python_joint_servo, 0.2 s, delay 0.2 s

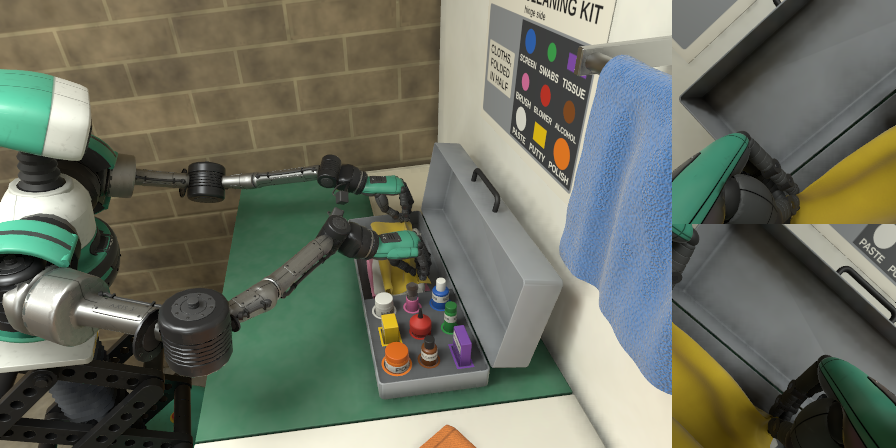R joints 95 36 -91 81 -154 52 -106, 750 -158 62, 40 -4 -91, 91 -6 41, 0, tips 17 37 124, 22 51 126, 8 48 126, -13 47 121, -27 49 109. L joints 77 9 -50 53 28 -41 22, 804 39 66, 40 -10 -91, -87 26 -41, 0, tips 16 -36 123, 22 -48 125, 4 -44 124, -12 -47 122, -28 -49 110. Torso joints 167. Base. Camera 432 -885 707, 17 82 -55, 96 -27 -10
right.servo_j([1.659, 0.629, -1.592, 1.414, -2.683, 0.909, -1.853])
right.gripper.move(0.000)
right.move_thumb(0.017, 0.037, 0.124)
right.move_index(0.022, 0.051, 0.126)
right.move_middle(0.008, 0.048, 0.126)
right.move_ring(-0.013, 0.047, 0.121)
right.move_little(-0.027, 0.049, 0.109)
left.servo_j([1.347, 0.165, -0.864, 0.924, 0.481, -0.710, 0.386])
left.gripper.move(0.000)
left.move_thumb(0.016, -0.036, 0.123)
left.move_index(0.022, -0.048, 0.125)
left.move_middle(0.004, -0.044, 0.124)
left.move_ring(-0.012, -0.047, 0.122)
left.move_little(-0.028, -0.049, 0.110)
torso.move(0.167)
base.move(0.000, 0.000, 0.000)

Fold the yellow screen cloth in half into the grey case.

right.servo_j([1.655, 0.612, -1.592, 1.372, -2.678, 0.884, -1.863])
right.move_thumb(0.020, 0.069, 0.109)
right.move_index(0.019, 0.032, 0.117)
right.move_middle(0.005, 0.038, 0.120)
right.move_little(-0.027, 0.048, 0.109)
left.servo_j([1.345, 0.162, -0.865, 0.918, 0.478, -0.702, 0.385])
left.move_thumb(0.019, -0.066, 0.109)
left.move_index(0.019, -0.030, 0.116)
left.move_middle(0.005, -0.038, 0.120)
